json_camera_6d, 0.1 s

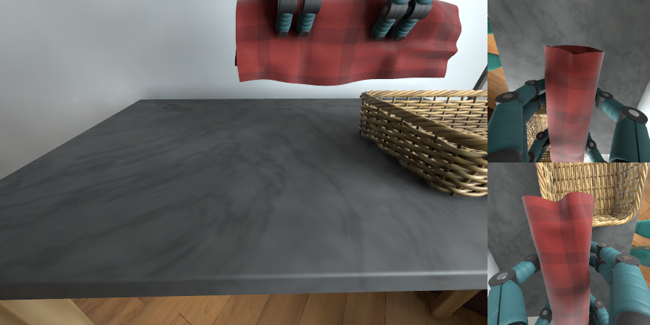R 161 -167 236, 1 85 52, -1 52 -85, 57, tips 0 -43 145, 12 31 147, -12 31 147. L 54 -171 235, 0 85 52, 0 -52 85, 57, tips 0 41 145, 12 -33 147, -12 -33 147. Base. Head 0 32. Camera 136, 0 -85 -52
{"right": {"position": [0.161, -0.167, 0.236], "rotation": [1.000, -0.001, -0.011, -0.009, 0.522, -0.853], "gripper": 0.057, "thumb": [0.000, -0.043, 0.145], "index": [0.012, 0.031, 0.147], "middle": [-0.012, 0.031, 0.147]}, "left": {"position": [0.054, -0.171, 0.235], "rotation": [-1.000, 0.004, -0.002, -0.004, -0.524, 0.852], "gripper": 0.057, "thumb": [0.000, 0.041, 0.145], "index": [0.012, -0.033, 0.147], "middle": [-0.012, -0.033, 0.147]}, "base": [0.000, 0.000, 0.000], "head": [0.001, 0.550]}

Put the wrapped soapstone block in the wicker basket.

{"right": {"position": [0.212, -0.168, 0.229], "rotation": [1.000, -0.006, -0.004, 0.000, 0.523, -0.852], "gripper": 0.043, "thumb": [0.000, -0.018, 0.140], "index": [0.012, 0.011, 0.142], "middle": [-0.012, 0.011, 0.142]}, "left": {"position": [0.105, -0.172, 0.227], "rotation": [-1.000, 0.011, -0.002, -0.008, -0.525, 0.851], "gripper": 0.042, "thumb": [0.000, 0.016, 0.140], "index": [0.012, -0.014, 0.142], "middle": [-0.012, -0.014, 0.142]}, "base": [0.000, 0.000, 0.000], "head": [0.001, 0.549]}
